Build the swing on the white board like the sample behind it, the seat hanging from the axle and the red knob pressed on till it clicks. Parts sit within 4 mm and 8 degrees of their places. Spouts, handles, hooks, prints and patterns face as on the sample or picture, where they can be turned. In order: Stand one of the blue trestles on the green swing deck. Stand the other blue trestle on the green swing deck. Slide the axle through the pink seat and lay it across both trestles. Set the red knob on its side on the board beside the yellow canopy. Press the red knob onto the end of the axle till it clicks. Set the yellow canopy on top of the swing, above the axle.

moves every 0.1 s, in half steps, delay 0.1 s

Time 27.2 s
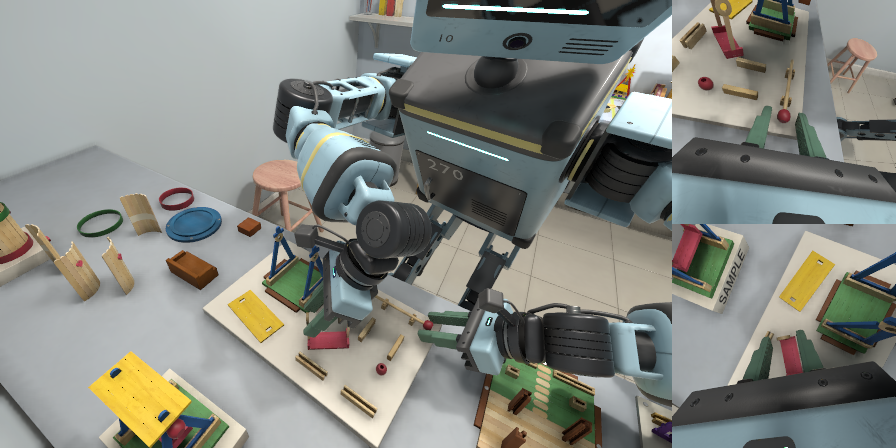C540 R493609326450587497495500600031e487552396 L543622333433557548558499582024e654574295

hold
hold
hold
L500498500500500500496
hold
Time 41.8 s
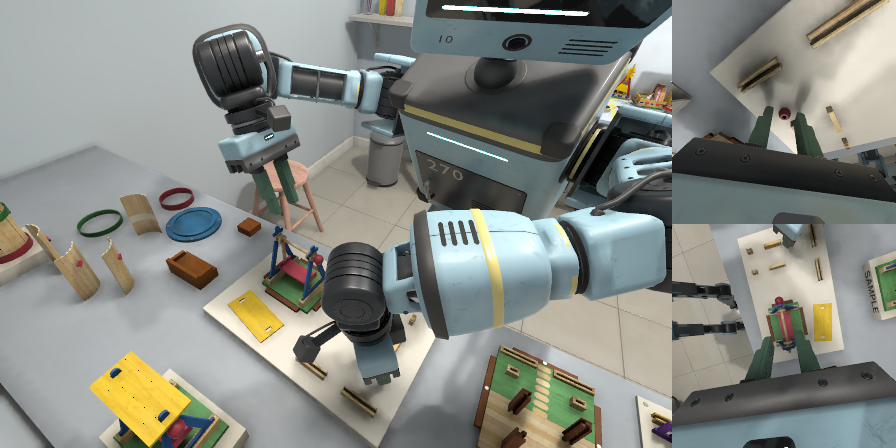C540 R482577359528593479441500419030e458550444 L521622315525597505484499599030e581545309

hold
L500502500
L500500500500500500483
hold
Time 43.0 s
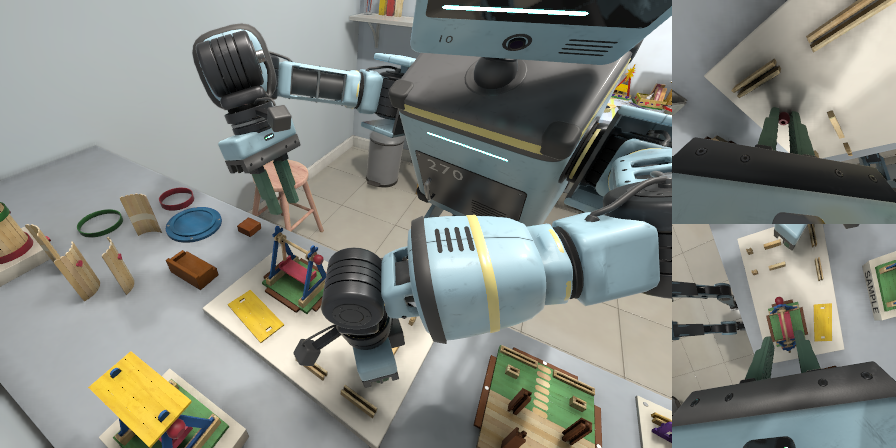C540 R482577359529593479441500419030e458550444 L521624315524597505484499599015e581546309

L492484502502506510500
L486482505505510516500
L476482509505514524500
L471484511507516528500
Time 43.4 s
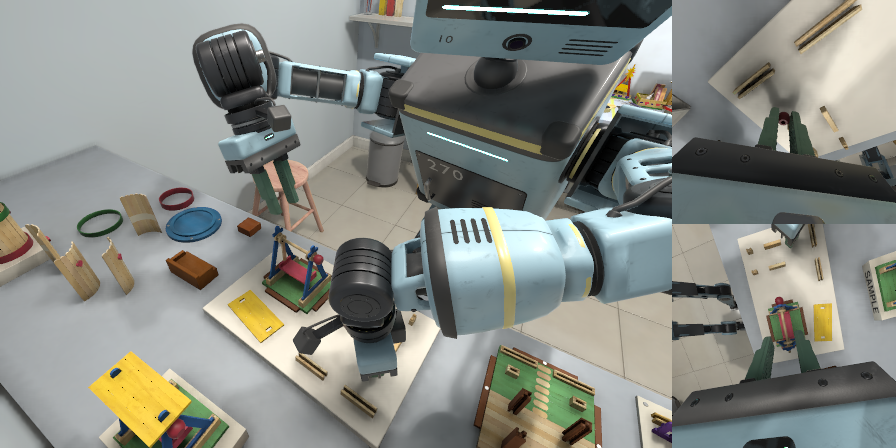C540 R482577359529593479441500419030e458550444 L518620316515599506490495599015e584544307

L467486514507518530500
L463490516507520530500
L461494516508520532500
L461496516510518532500
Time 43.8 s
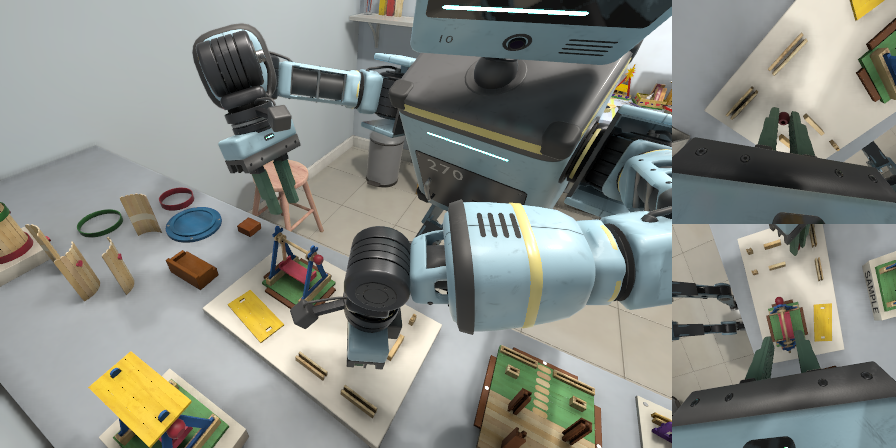C540 R482577359529593479441500419030e458550444 L509617320490599512508489599015e590545303

L463498516510518532500
L463498518508520532500
L461500518507520530500
L461500518507518530500
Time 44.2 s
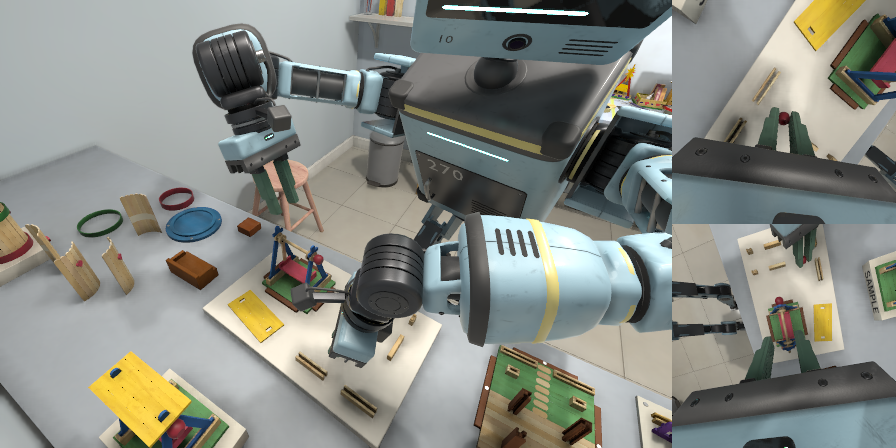C540 R482577359528593479441500419030e458550444 L501617323469593520526487596015e593550300

L463502518508518532500
L465504518508518532500
L465506518508518532500
L465506518510520532500
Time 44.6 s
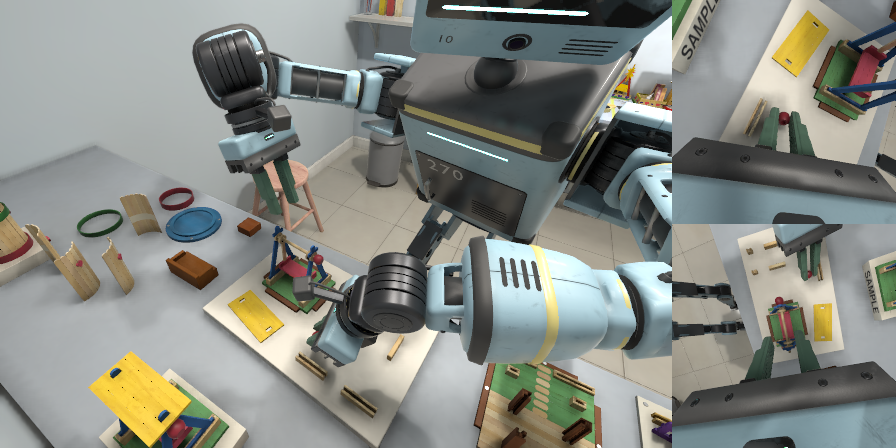C540 R482577359528593479441500419030e458550444 L494617326454584529539490591015e595556299

L467508516510520532500
L471512515507518530500
L477516513505516526500
L482518511505512522500
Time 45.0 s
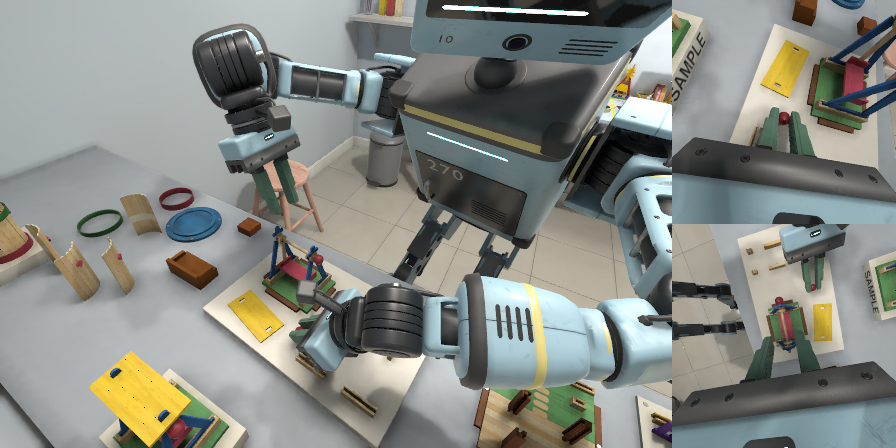C540 R482577359528593479441500419030e458550444 L487619329441569541553496584015e596569298

L490514506505508516500
L496512504502506510500
L498508502
L498506500
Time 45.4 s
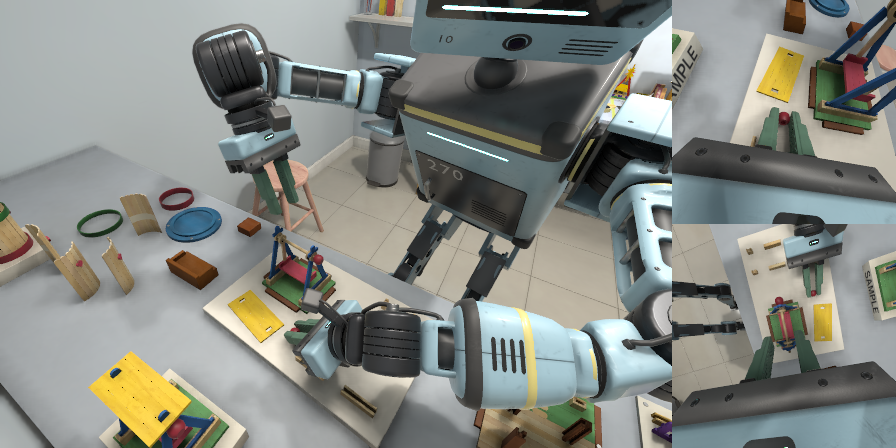C540 R482577359528593479441500419030e458550444 L485622330436561546558500581015e596577299

hold
hold
L500500500500500500500
hold
hold
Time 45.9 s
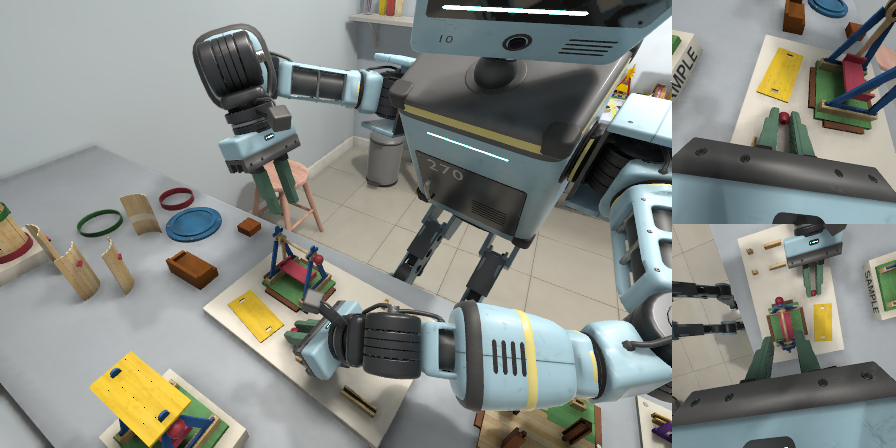C540 R482578359529593479441500419030e458550444 L485622330436561547559500581015e597578299

hold
L498500500500500500515
hold
hold
hold
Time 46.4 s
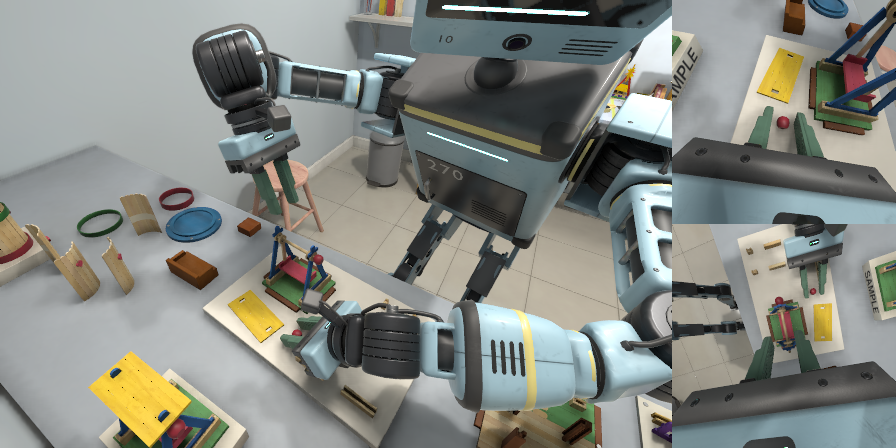C540 R482577359529593479441500419030e458550444 L485622330436561547559500581030e596578299

L502500500
R502508494 L504500498
R501516486 L504498498500500498500
R503530474 L510488496
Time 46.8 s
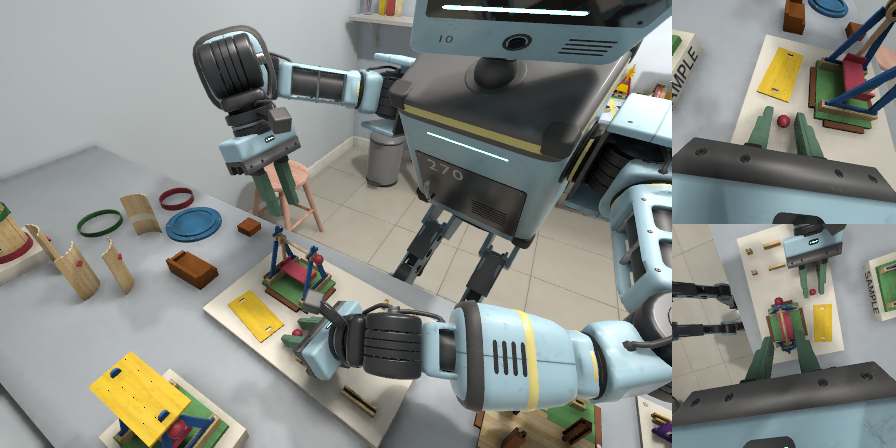C540 R482579358529593479441500419030e458550443 L485622330436561546559500581030e597578299

R506544462 L516478491502500502500
R508556450 L528466491504500506500
R509566439 L538456494506500508500
R509570438 L550446502509500512500
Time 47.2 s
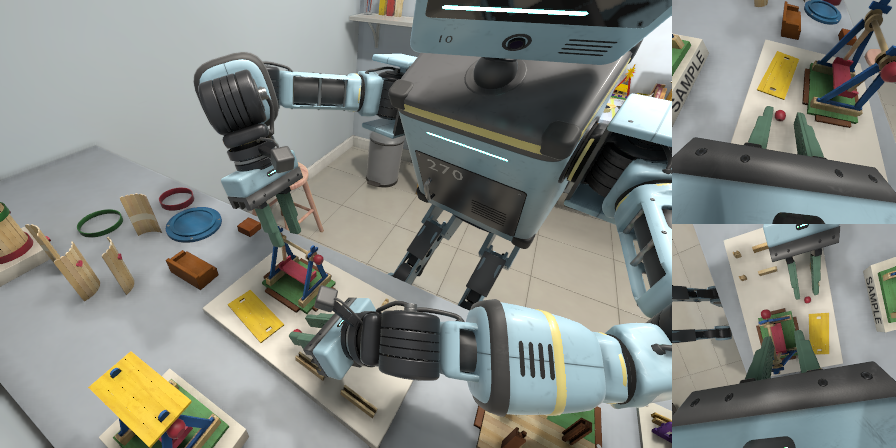C540 R484591347529593479441500419030e460556434 L491614329434558548558500581030e604576296

R509570439 L559444511513500515500
R507572442 L565442521515500519500
R507574446 L569444529515500519500
R508568454 L570446533515500519500
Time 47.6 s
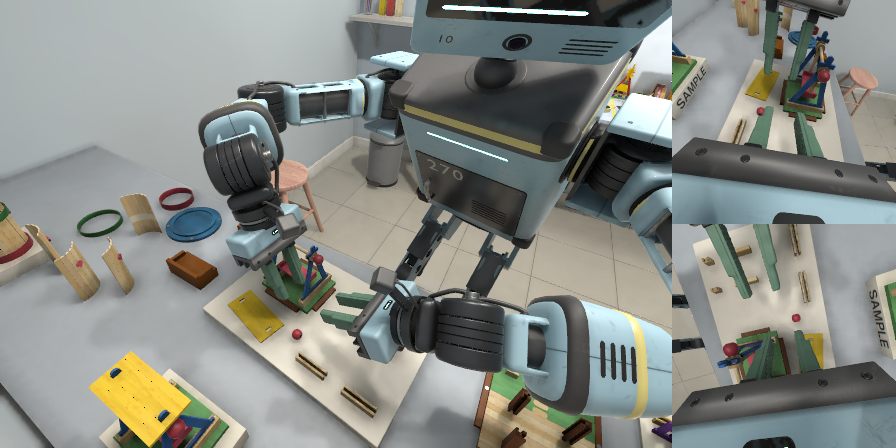C540 R486607334529593479441500419030e465563422 L505602333427544552558500581030e622576292

R506560464 L570446535515502521500
R503548476 L564450531515502519500
R501532488e508508490 L555456525513500515500e560504503
R500516494 L539468520509500512500e542500504
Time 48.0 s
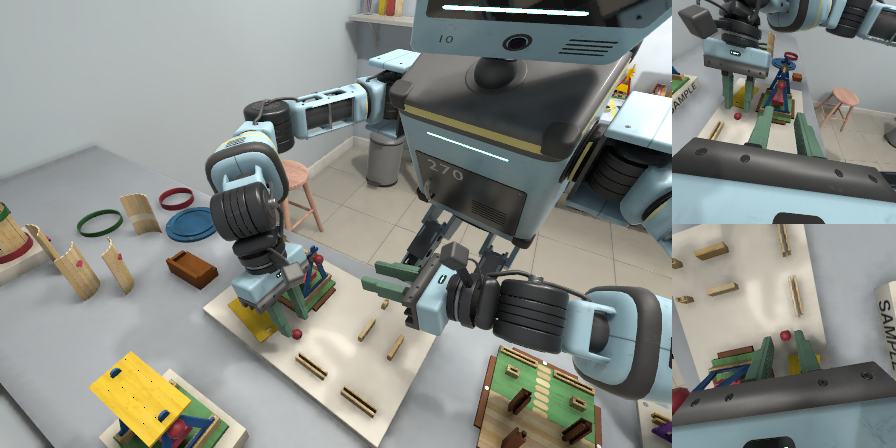C540 R487618328529594479441500419030e467568417 L518592338422529555558500581030e635578292

L525480513506502508500
L512490505
hold
L500500502
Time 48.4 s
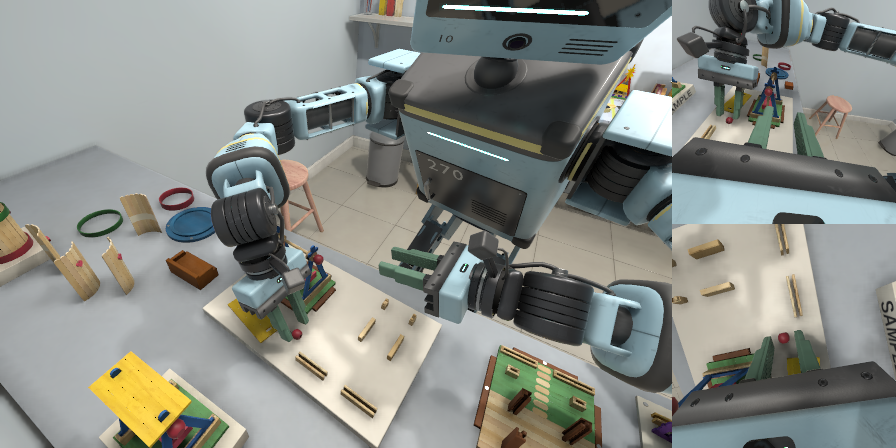C540 R487619328528593479441500419030e468568417 L523588341421523557558500581030e642579293

hold
hold
R502506500500498500500
R502514500500496500500
R502520502500496500500
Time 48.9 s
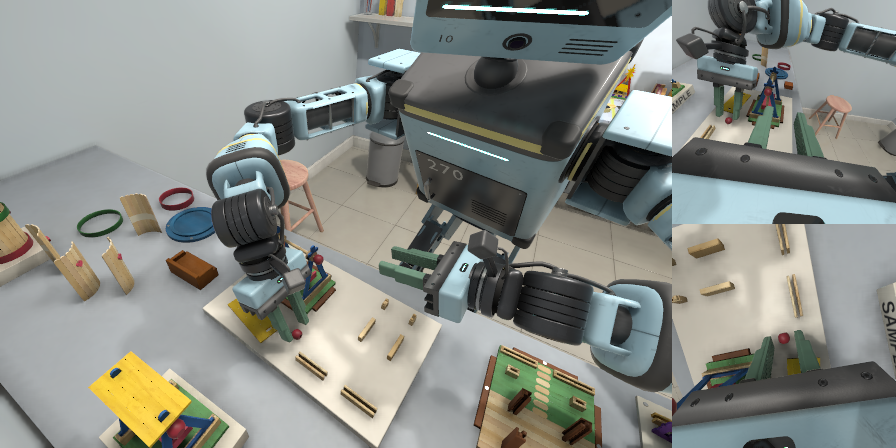C540 R487620328529593479442500419030e468569416 L523588341421523557559500581030e642579293

R500522502500496500500
R500516500
R500510500500498500500
hold
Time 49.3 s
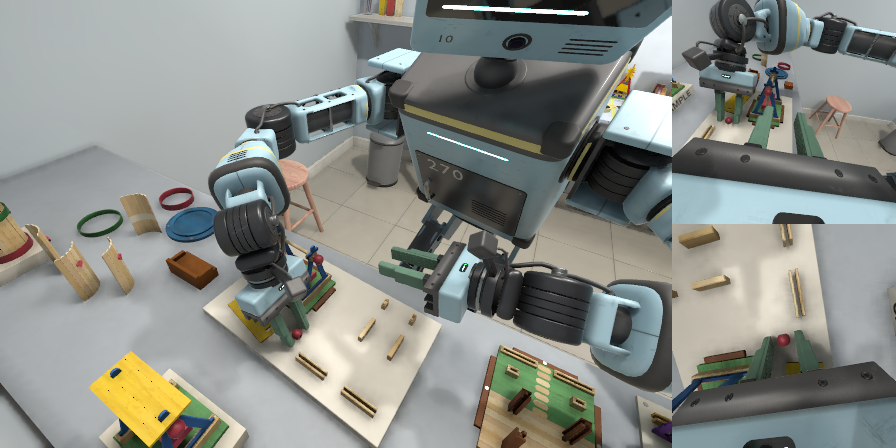C540 R487624328529593480444500417030e468571416 L523588341421523557559500581030e642579293

hold
R500502500500500500478
hold
hold
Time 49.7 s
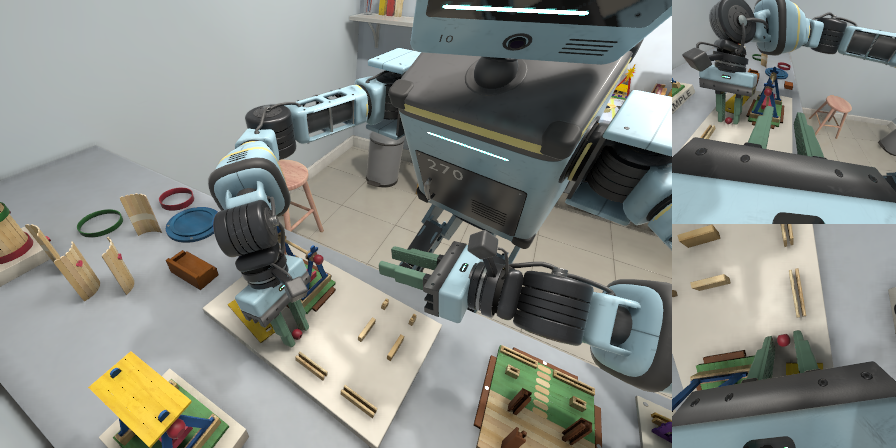C540 R487624328529593480444500417020e468571416 L523588341421523557559500581030e642579293

R500502500
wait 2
R500496500 L492504500
R500486500 L480508503500500500470
R498468502 L466516508
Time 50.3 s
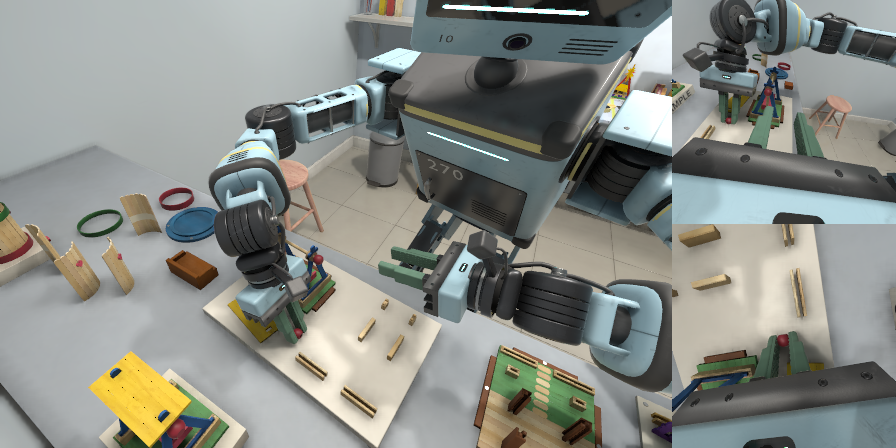C540 R487623328529593480444500417015e468571416 L522588341421523557559500581030e641579293

R496450504 L452522510
R492432510500502500500 L439528513
R491422518 L433530515
R485418529502502498500 L437526517500500498500
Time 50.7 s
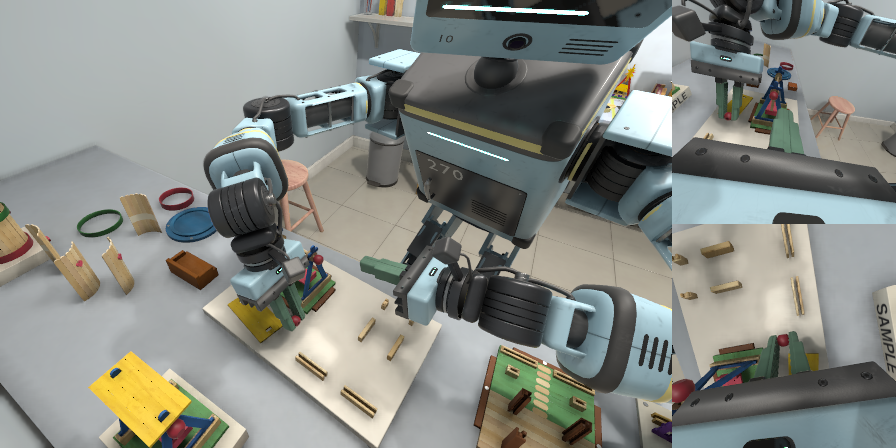C540 R486611330529593479443499418015e466563419 L510594344421523557559500581000e626583293

R480420539 L447518515
R476428549500502500500 L463512512500500500500
R473436557500502500500 L478508509
R469446564 L490502504
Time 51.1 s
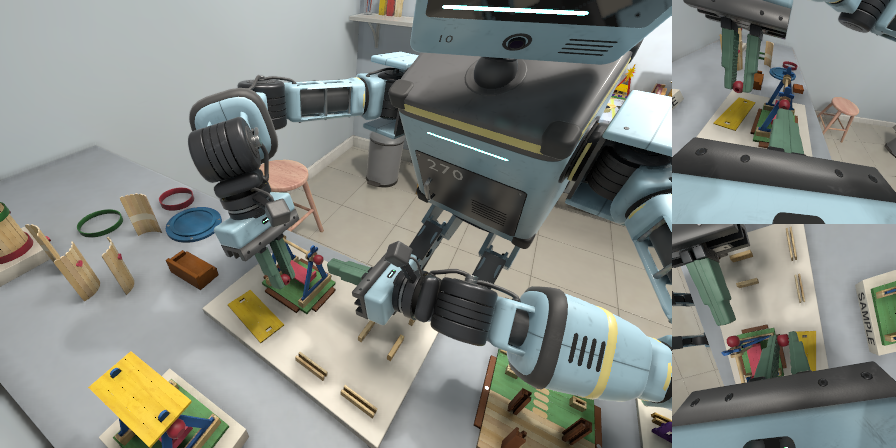C540 R481594339529593479442500419015e462556428 L500598347422524558559499581000e617585294

R467456570500502498500
R466472576e477486573
R466488578500502500500 L500500502
R473512573
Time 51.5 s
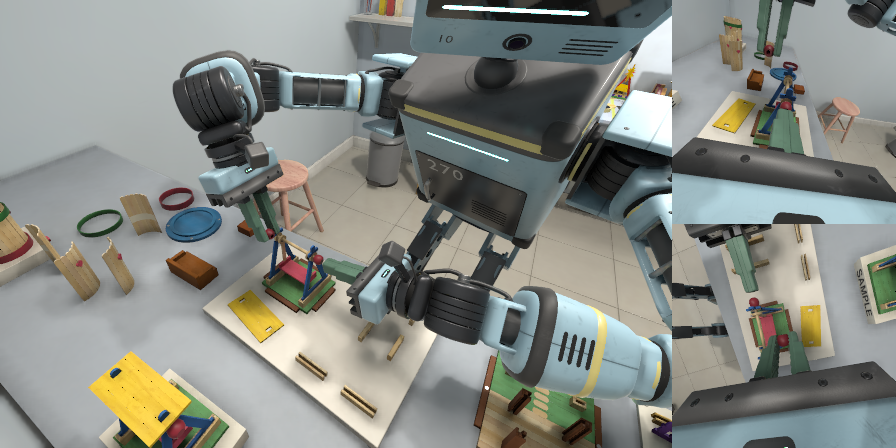C540 R474586355529593478441500419015e457554444 L499598347422524557559499581000e617585294

R481534561502502500500
R490550543502502498500
R497552526
R503542514
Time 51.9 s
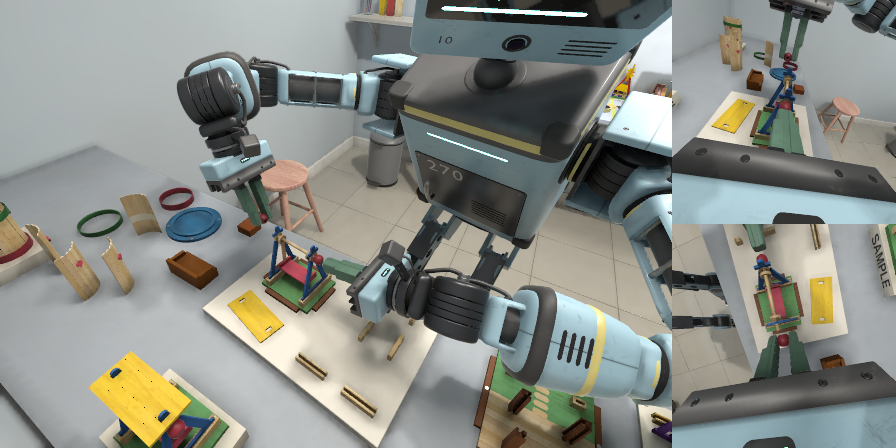C540 R470594367529593478440500420015e455559455 L499598347422524557559499581000e617585294

R504528504
R502516500
hold
R500500500
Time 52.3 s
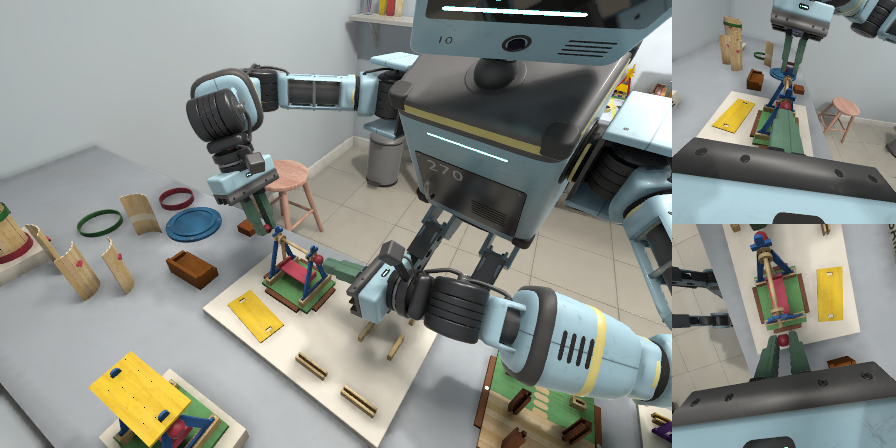C540 R470599368529593478440501420015e455561456 L499598347422524557559499581000e617585294

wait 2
R502500498 L498500500
R504500498498498500500 L496500502
R504502496496498498500 L494500506502500500500
R504502496496498496500 L492500508
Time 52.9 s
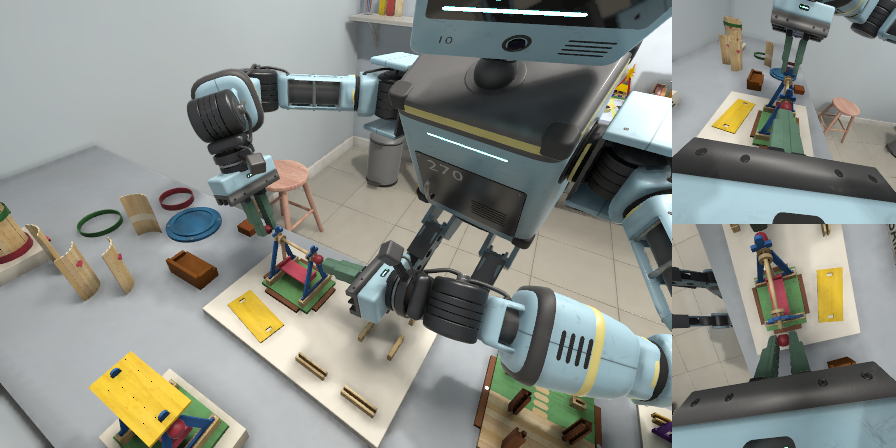C540 R471599367530593478440500420015e455561456 L498598347422524557559499581000e616585294

R506502496498498498500 L492500506e490498502
R508502496 L494500504500500502500e496494500
R510500494500498500500 Le498498500
R510500494
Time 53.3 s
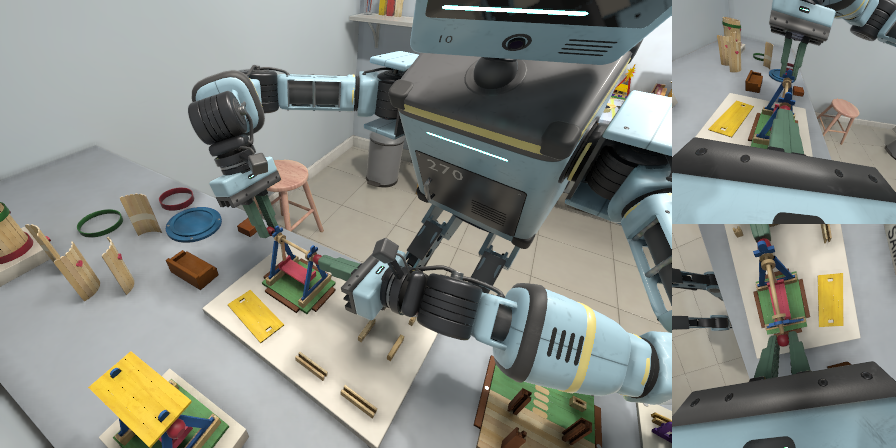C540 R472599366531592477441499419015e455562455 L497598349421522558559498581000e614584295

R506500494
R504500496
hold
hold
